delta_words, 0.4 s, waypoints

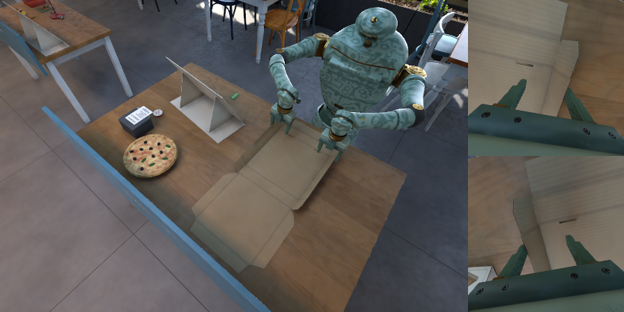R 230 875 827, -2 100 2, 77 3 -64, 77. L 432 875 660, 2 100 -3, 77 -3 -64, 76. Base. Camera 924, 0 80 60, 100 0 0

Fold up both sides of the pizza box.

R right 17 up 3 away 1 tipnear 1 tipright 1 close 10 L left 2 up 2 away 17 tipaway 1 tipleft 1 close 10 B500500500
